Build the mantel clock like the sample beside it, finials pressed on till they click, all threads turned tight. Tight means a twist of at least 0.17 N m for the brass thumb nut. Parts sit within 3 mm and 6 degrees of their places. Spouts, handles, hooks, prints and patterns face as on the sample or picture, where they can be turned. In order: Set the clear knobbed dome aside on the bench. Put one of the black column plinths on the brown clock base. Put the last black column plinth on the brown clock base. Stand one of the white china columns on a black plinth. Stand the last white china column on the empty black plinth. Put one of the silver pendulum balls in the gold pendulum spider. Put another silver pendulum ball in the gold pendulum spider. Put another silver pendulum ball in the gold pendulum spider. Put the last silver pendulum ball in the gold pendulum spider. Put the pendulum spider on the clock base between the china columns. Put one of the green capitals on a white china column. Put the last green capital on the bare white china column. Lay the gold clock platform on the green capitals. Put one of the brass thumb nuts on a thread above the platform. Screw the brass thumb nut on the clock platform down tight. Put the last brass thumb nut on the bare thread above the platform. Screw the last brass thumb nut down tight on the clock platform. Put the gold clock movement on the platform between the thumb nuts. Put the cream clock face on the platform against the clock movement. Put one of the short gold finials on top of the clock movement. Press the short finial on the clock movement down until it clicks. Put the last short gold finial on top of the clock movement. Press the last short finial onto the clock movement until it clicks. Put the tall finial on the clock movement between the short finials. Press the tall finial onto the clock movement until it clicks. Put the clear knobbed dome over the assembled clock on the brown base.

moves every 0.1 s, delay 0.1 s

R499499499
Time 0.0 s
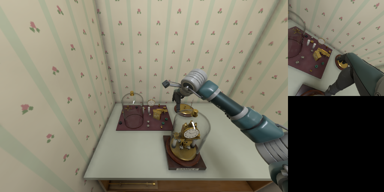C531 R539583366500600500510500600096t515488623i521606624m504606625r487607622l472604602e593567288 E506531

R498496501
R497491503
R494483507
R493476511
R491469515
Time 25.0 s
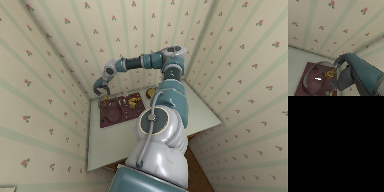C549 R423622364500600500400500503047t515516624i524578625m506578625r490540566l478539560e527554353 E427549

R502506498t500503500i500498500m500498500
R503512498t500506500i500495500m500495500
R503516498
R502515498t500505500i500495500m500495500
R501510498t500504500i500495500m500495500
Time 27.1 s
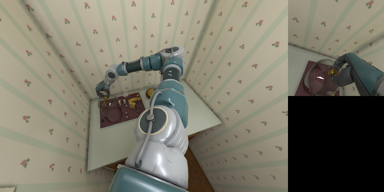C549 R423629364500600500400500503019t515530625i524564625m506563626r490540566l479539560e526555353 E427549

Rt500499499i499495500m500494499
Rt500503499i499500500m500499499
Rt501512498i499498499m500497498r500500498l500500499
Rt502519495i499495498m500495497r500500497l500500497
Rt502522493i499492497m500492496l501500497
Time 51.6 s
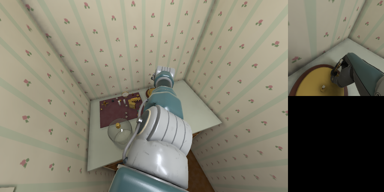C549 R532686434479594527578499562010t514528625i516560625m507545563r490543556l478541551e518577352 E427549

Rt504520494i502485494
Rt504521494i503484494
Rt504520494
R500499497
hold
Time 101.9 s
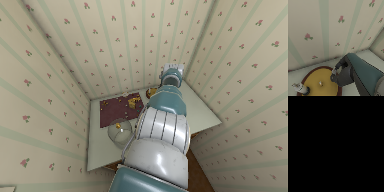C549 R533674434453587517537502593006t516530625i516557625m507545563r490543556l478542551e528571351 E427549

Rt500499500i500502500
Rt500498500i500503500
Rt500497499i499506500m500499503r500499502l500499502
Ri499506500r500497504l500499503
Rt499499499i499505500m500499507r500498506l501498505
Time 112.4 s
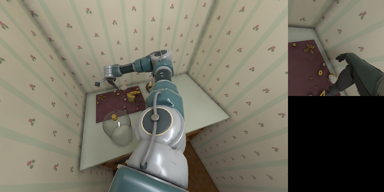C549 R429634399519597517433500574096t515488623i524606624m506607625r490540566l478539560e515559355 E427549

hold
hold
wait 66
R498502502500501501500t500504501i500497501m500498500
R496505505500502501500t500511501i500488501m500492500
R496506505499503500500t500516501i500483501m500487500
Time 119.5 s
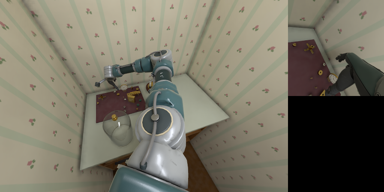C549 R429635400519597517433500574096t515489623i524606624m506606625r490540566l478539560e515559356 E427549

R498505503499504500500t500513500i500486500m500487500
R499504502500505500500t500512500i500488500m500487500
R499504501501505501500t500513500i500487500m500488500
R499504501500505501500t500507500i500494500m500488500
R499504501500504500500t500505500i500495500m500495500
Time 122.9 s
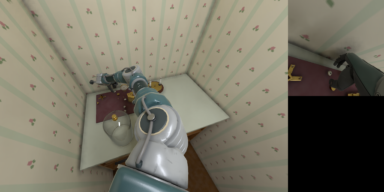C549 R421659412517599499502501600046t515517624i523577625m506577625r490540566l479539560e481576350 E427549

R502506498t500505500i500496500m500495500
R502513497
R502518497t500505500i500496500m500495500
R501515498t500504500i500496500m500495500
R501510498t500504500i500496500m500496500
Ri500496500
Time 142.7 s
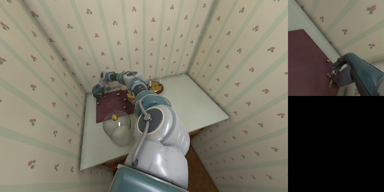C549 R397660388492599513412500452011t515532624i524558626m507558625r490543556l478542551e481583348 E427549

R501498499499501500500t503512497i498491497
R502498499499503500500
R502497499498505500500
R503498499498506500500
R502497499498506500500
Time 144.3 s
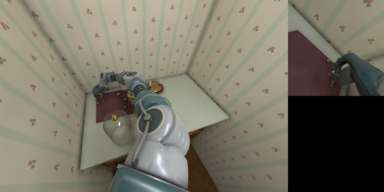C549 R397662389496599510408501461011t515532625i524558626m506557625r490543556l478542551e480583348 E427549

R501505498
R501504498t502508498i499493498m500498499
R502504498
R501504497
R501504497
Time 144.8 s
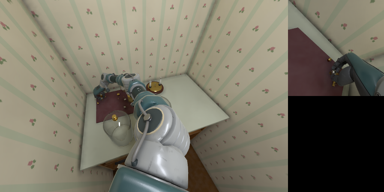C549 R398665389497599510408501461011t515532625i524558626m506558625r490543556l478542551e478585347 E427549

R501504498
R502505498
R501504498
R502503498
R501498498t502511497i498492497m500497499
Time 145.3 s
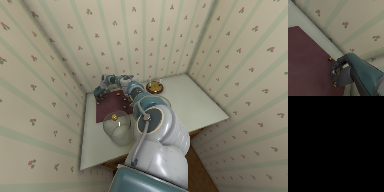C549 R397667389496599510408500462011t515531625i525558626m506557625r490543556l478542551e476586346 E427549

hold
hold
R502499497
R502499497
hold
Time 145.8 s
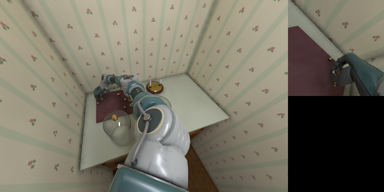C549 R397667389496599510408501462011t514532625i524558626m506557625r490543556l478542551e476586345 E427549

Rt501507498i499495498m500498499
Rt500502500i500499500m500499500
Rt500499500i500501500m500501500
Rt500499500i500501500m500502500
Rt500498500i500502500m500503500
Rt500498500i500503500m500503500
Rt501494500i499508500m500507500r500499502l500499501
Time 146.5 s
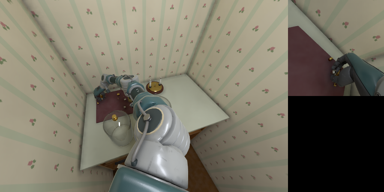C549 R397667389497599510408501461016t514529625i525560626m506560625r490543556l478542551e477586345 E427549

Rt501496500r500497503l500499504
Rt501499499i499504499r500498506l500499503
Rm501502500r500499504l501499505
Rl500500503
Rr500500502l500500503
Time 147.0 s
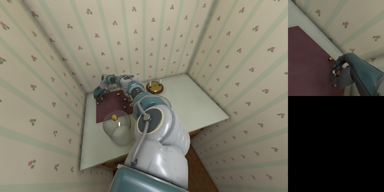C549 R397667389497599510408501461025t515527624i524567625m506567625r490540562l478540556e477586345 E427549

Rr500500502l500500502
Rr500500502
Rr500500502
Rr500500502l501500501
Rr500500502
R501496498t500495500i500505500m500505500
R502490497t500490500i500510500m500510500l500499501
R505483497
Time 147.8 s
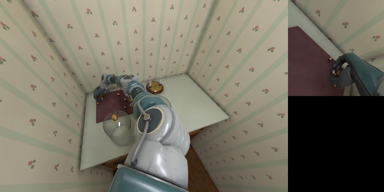C549 R397666389496599510408501461030t515524624i524569625m507569625r490540566l479540559e477586345 E427549

R517480498500499500500t500494500
R530481498499496500500
R545488498498491499500
R552494498497487499500
R555498498496483498500
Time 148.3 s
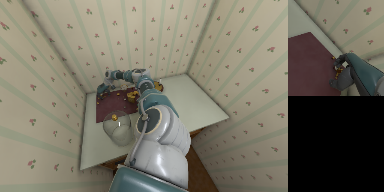C549 R411659389497600508411501454045t515517624i524577625m507577625r490540566l479539560e491581351 E427549

R555499498496482498500
R555500498496481497500e515494502
R554501498497483497500e514494502
R549501498497486498500e512495501
R542502498498490498500
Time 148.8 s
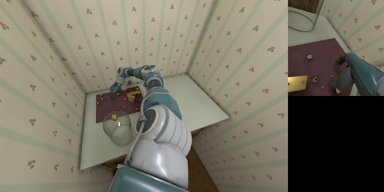C549 R438659388499600502429501430045t515517624i524577625m507577625r490540566l479539560e504577353 E427549

R532501498
R521500498
R511500498
hold
R500499498
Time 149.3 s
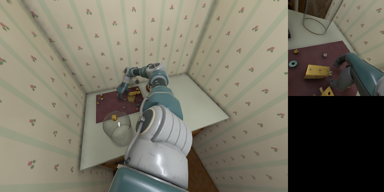C549 R450661388500600500434500425045t515517624i524577625m507577625r490540566l479539560e510574354 E427549

hold
hold
R501506498t500502500m500499500
R501514498t500505500i500496500m500495500
R501519498t500505500
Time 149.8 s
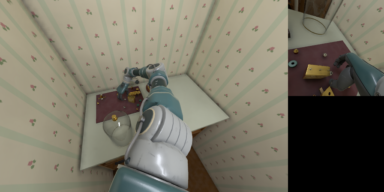C549 R449662388500600500434500425044t515517624i524577625m507576625r490540566l479539560e510575354 E427549

R500517498t500504500i500496500m500495500
R501511498t500504500i500496500m500495500
hold
Rt500503500i500496500
Rt500503499i500499500m500498499l500500499
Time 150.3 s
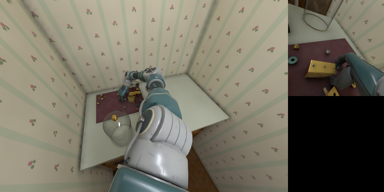C549 R450669388500600500434500425031t515524624i524570625m507568625r490540566l479539560e507580352 E427549

Rt500501500m499500500
Rt500501500m500499500
Rt500505499i500498499m500497499r500500498l501500499
R500498499t499500500i500501500m500499500r499500500l501500500
Rt500504499i500498500m500499499r500500499
Rt500497501i500500501m500503501r500500501l500500501
hold
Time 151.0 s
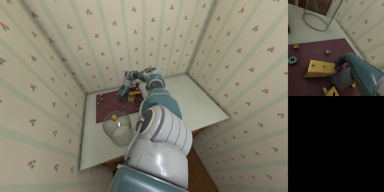C549 R449668388500600500434500425024t515528623i524568625m506566624r490540565l479539559e506580352 E427549

Rm500502501
Rt500504500i500496500m500495500
Rt500505500i500495500m500495500
Rt500505500i500495500m500495500
Rt500504500i500495500m500495500
Rt500504500i500495500m500495500
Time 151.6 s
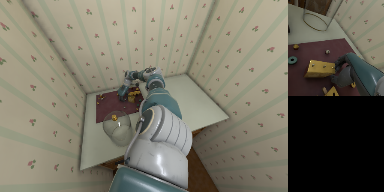C549 R449668388500600500434500425019t515530624i524564625m506564625r490540566l479539560e506580352 E427549

Rt500504500i500495500m500495500
Rt500499500i500500499m500495500
Rt500503499i500498499m500499499
Rt501508498i499496499m500498499r500500499l500500499
Rt501511497i499495499m500498498r500500497l501500497
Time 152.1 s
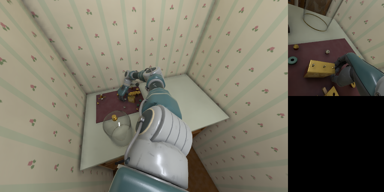C549 R449668388500600500434500425014t515530625i524561625m506558626r490540566l479539560e506580353 E427549

Rt501508498
Rt501509497m500497498r500500497
Ri499495499r500500497l500500497
Rt501509498
Ri499494498r500500497
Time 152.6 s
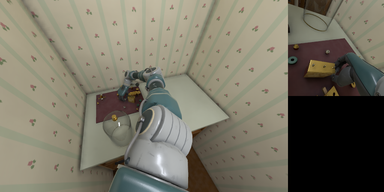C549 R449668388500600500434500425012t515532624i524561626m507559625r490540562l479539556e506580352 E427549

R500495498m499496499r500500497l501501498
R499488498l501501498
R492483499500502500500t501510497r500501498l500501498
R481483499500505500500i499494498
R473486500500510500500r499501498l500501499
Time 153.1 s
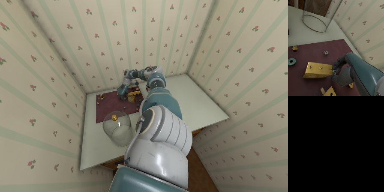C549 R448665388500600500433500426012t515532624i524560625m506558625r490540558l479540553e507578353 E427549

R472489500500516500500r499501499l500501499
R475491500500519501500t501510497i499493498
R479493500500520501500t501511497r500502499l500501499
R481495500500520500500m500496498
R481495500500521500500
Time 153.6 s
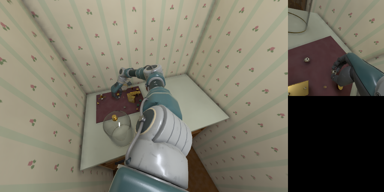C549 R435660389500600500416500446011t515533624i524560626m506558625r490542557l478541551e507576353 E427549

R481495499500520500500e500494502
R482496499500520500500
R482496500500520500500
R483496499500520501500
R483496499500521501500
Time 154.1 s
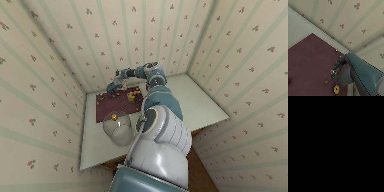C549 R425658390501600499402500479011t515533624i524560626m506558625r490543556l478542551e508573354 E427549

R484496499500521500500
R483497500500520500500
R483497500500520500500
R483498499500521500500
R483498499500521500500
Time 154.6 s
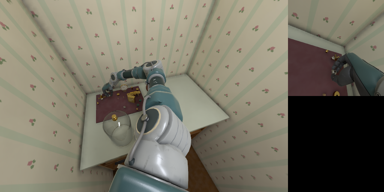C549 R416656391500600499401500514011t515533624i524560626m506558625r490543556l478542551e506571355 E427549

R483498499499521500500
R482498499499520500500t502511497i498492498
R481498499500520500500
R480499499501521500500e479503498
R479498500501521501500
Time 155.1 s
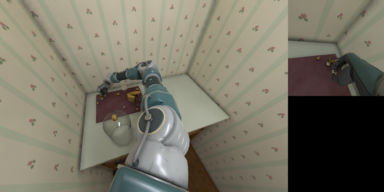C549 R406656391499600498412501548011t515533624i524560626m506558625r490543556l478542551e500571355 E427549

R478499501500521501500
R477501500500519500500
R475503500500517500500
R477505500500512500500
R482509500500506500500
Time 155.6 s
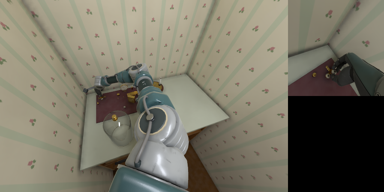C549 R395657392498600498433500574011t515533624i524560626m506558625r490543556l478542551e487575352 E427549

R490509499501502500500
Rt501511497i498492497m500497499
R501500499
hold
R500499498
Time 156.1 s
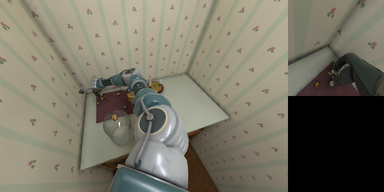C549 R390660392498600499438500578011t515533624i524560626m506558625r490543556l478542551e481579350 E427549

R499499498500500501500
R498497500500500502500
R498497501500500502500
hold
hold
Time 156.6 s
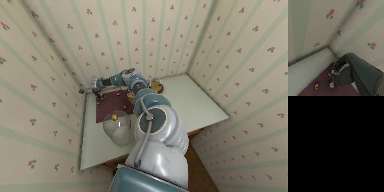C549 R388660393496600499437499578011t514533624i523560626m506558625r490543556l478542551e480579349 E427549

hold
R501499498
R501501498
R501502498500500499500
R501503498
R501503498
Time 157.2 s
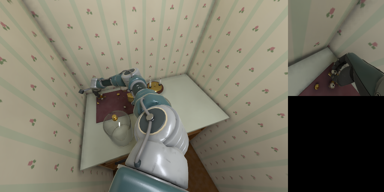C549 R388661393497600498437499578011t514533624i523560626m506558625r490543556l478542551e480579349 E427549

R502504498
R502504498
R501504498
R501505498
R501505498
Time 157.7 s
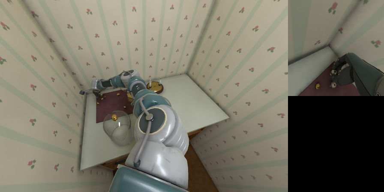C549 R388663392497600498437499578011t514533624i523560626m506558625r490543556l478542551e479581348 E427549

R501505498
R501505498
R501505499
R501504499
R501503498
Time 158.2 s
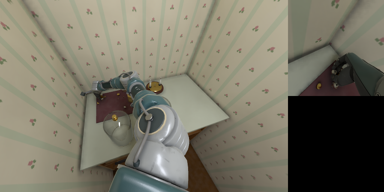C549 R388666393497600498437499578011t514532624i523560626m506558625r490543556l478542551e478582347 E427549

R501503498
R501503498i499492497m501498500
R501499498
hold
hold
